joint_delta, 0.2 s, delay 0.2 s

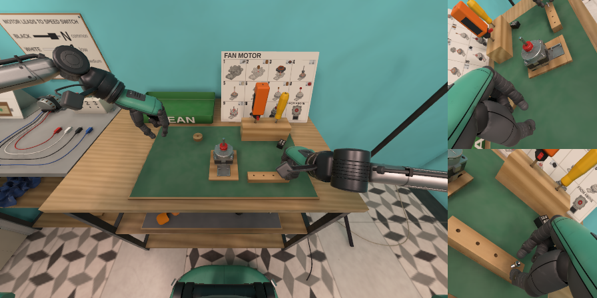R joints 114 75 -124 143 34 -62 82, 416 -195 55, 8 1 -100, 100 5 8, 8, tips 15 31 124, 15 63 126, 6 43 74, -10 41 66, -22 39 59. L joints 115 66 -106 104 122 -60 -46, 486 200 154, 0 0 -100, -26 97 0, 7, tips 15 -31 125, 16 -62 126, 7 -44 74, -10 -40 66, -22 -39 60. Torso joints 225. Base. Head 0 39. Camera 148 0 455, 68 0 -74, 0 -100 0

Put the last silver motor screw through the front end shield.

R497500499500495501502499t500500500i500500500m500500499r500500500l500500500 L500500500500500500500501t500501500i500500500m500500499r500500500l500500500 B500500500
